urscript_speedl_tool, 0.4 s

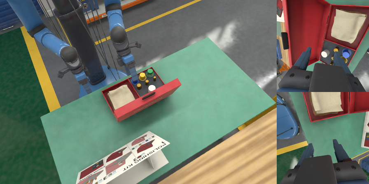R -314 884 519, 15 95 -27, 46 -31 -83, 62. L -62 819 551, 24 87 -44, -43 50 75, 70. Base. Camera 1843, -3 88 48, 100 4 0

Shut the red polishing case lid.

speedl(in_tool([-0.017, -0.002, -0.008, 0.03, -0.01, -0.01]), a=5) # right
rq_move(0) # right
speedl(in_tool([-0.014, -0.219, -0.006, -0.25, 0.00, 0.00]), a=5) # left
rq_move(65) # left
set_base([0.000, 0.000, 0.000])
